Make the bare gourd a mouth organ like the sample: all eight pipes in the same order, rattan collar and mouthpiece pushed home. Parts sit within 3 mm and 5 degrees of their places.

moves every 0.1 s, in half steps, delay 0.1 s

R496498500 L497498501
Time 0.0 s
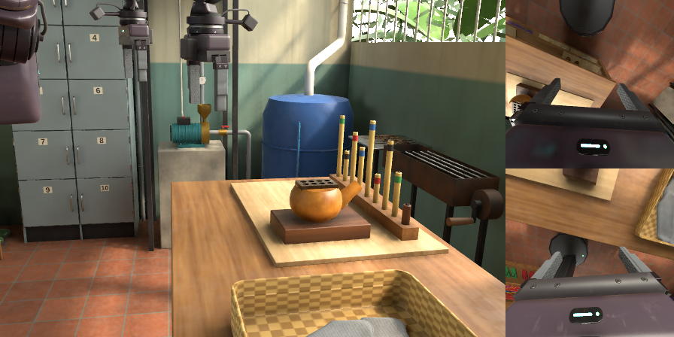C514 R479529474500600500547500412110e434444415 L428523553500600500452500588110e354424577

B501499497
B503498489
B505496478
B508494468
R501500498 L499500497 B511491458
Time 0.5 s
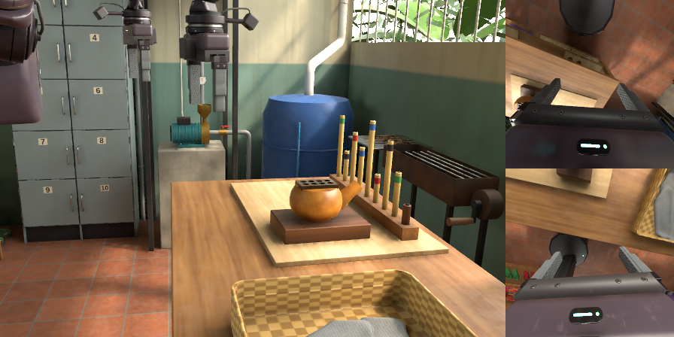C514 R480529468500600500543500410110e432444412 L432522550500600500456500590110e358424576

B513489449
B514487441
B516486435
B517485429
B518485425
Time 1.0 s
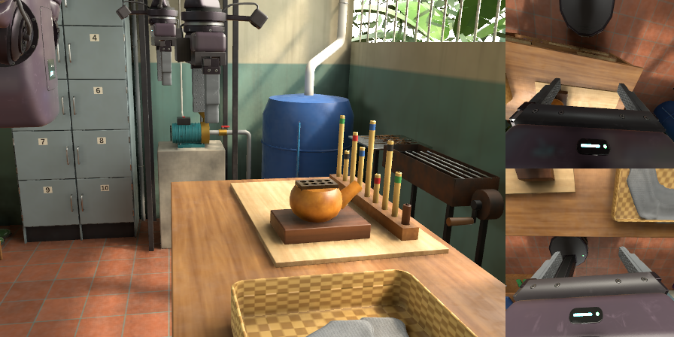C514 R481529434500600500520500402110e420444391 L454522525500600500479500598110e391424569

B518484423
B519484423
B519484424
B518484426
B517484429
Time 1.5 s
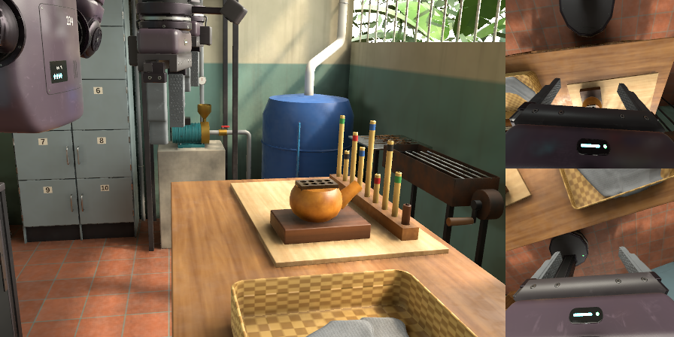C514 R472529400500600501493501400110e404444376 L470523494500600500506500600110e417424555

B515486434
B514488441
B512490449
B511491458
B508493467
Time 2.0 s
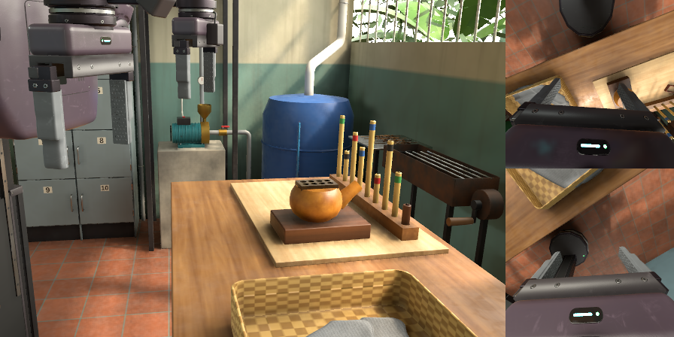C514 R455529370500600501469501405110e381444363 L477522462500600500530500595110e443424532

B506496477
B503498488
hold
hold
hold
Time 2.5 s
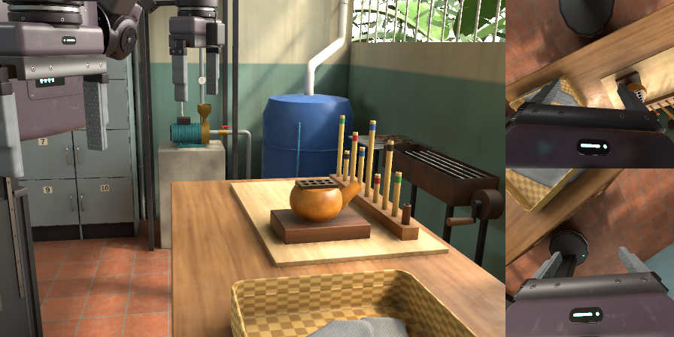C514 R452529366500600501465501406110e377444361 L477522457500600500534500594110e447424528

hold
hold
R530492499498496489500 L511500511498476495500e526512516
R563482496495494479500 L525498524495452490500e549524535
R585476495492492471500 L536498535493436489500e562536540
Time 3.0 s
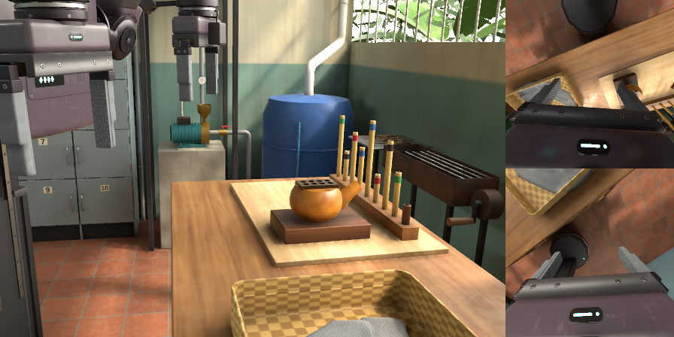C514 R456528365506600500467502406110e378444361 L479522458503600499522500598110e449425529

R599472497491490467500 L542500537494426487500e567544538
R603472494492490465500 L542500537495422485500e565548533
R602470491492490463500 L540498536493422485500e544536525
R602470491491490462500 L538496536492424486500
R600468490491488462500 L537496537490424486500
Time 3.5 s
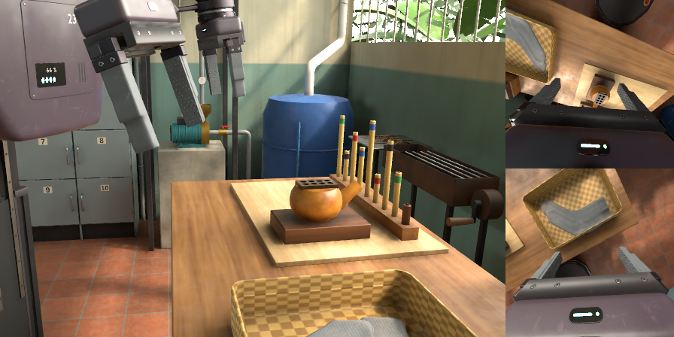C514 R484521363536593494476503403110e383445360 L491522468516599499454508588110e464436540

R601468493491488462500 L539498538487424484500
R603468494492490463500 L541498539485424484500
R602468495492490463500 L541498539482424485500e500508517
R596468493492490463500 L542498537480426484500e493500514
R579472495492492469500 L540496536478426483500e494504515
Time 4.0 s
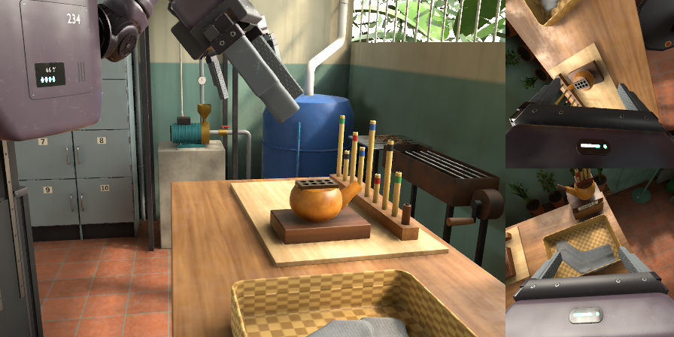C514 R513513361566575493487502401110e391447359 L502522478529596502409527533110e465439547

R557478496494494476500 L538496536477426483500e503510516
R532486501497496486500 L539496538475428482500e506514517
R510492502 L539496538473430481500e506516517
L539496538471430481500e506516519
L540498536468430482500e506516517
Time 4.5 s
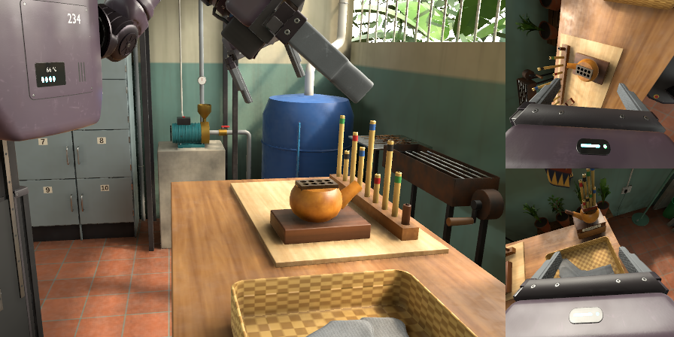C514 R524509360576565493491500400110e396449358 L514521487543590505418541461110e464442553

L540498536467430481500e506518519
L540496536465432480500e506520519
L540496536463434480500e506520519
L540496536463434480500e504518517
L537496537461434479500e505518515
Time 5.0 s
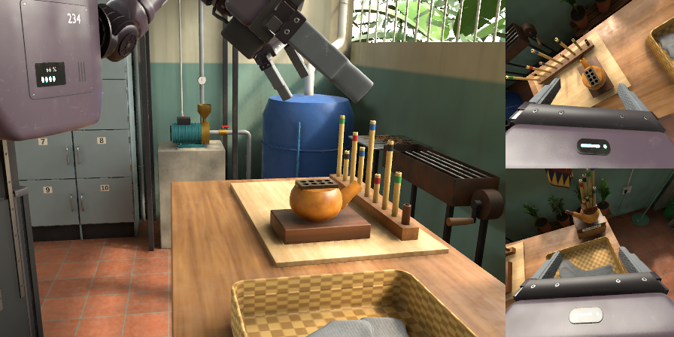C514 R524509360576565493491500400110e396449358 L526521497555583507469528409110e465447560

L536494535463436480500e507516511
L530496528468448482500e507510505
L521498523478462485500
L512498513488478491500
L502498505494492498500
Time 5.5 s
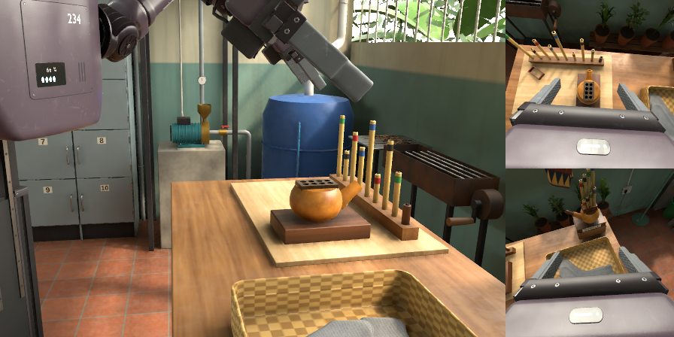C514 R524509360576565493491500400110e396449358 L534520505563577513519501402110e466451563

L497498501498498499500
hold
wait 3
L497498501
R495498502 L495496502
hold
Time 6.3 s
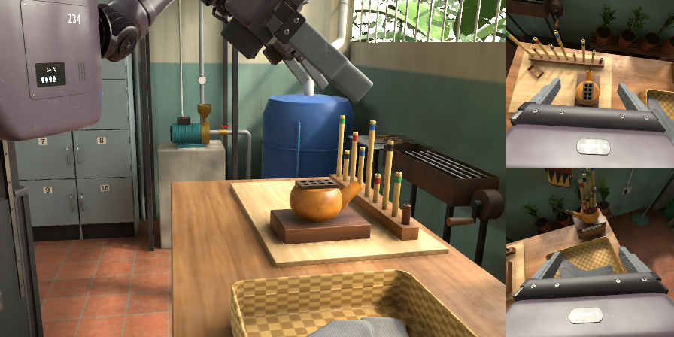C514 R524509360576565493491500400110e396449358 L535520505563577513521500402110e466451563

hold
hold
hold
L520522516
L541544533
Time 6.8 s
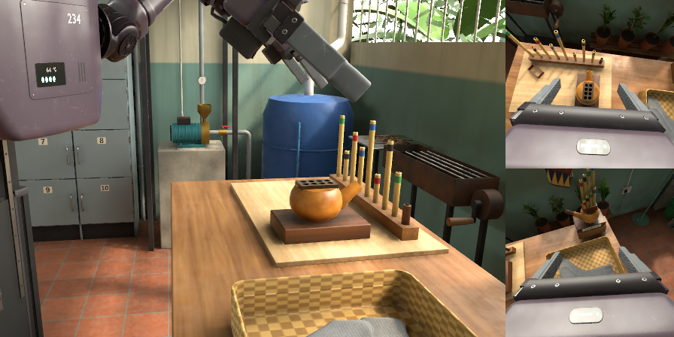C514 R524509360576565493491500400110e396449358 L535520505563577513520500402110e466451563

L557560543499500502500
L562568547499500504460e524558522
L562574547499502504460e527576525
L562574547498502506460e526580522
L562574545498500506500e523572513
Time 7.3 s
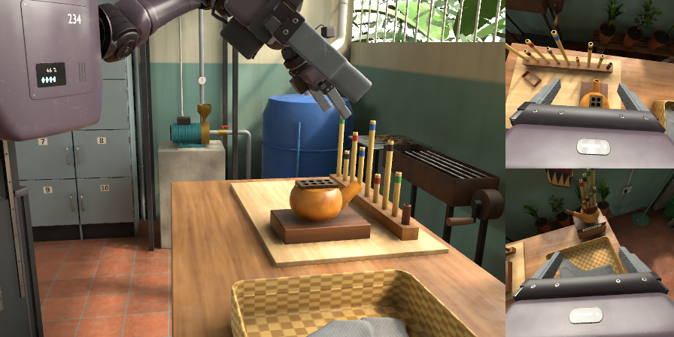C514 R524509360576565493491500400110e396450358 L551539517560579513520500402110e471465569

L563572543498500506500e522564504
L565570543499500504460e523556496
L567570542499500502460e525542486
L568570540500502500460
L567566538498502499460
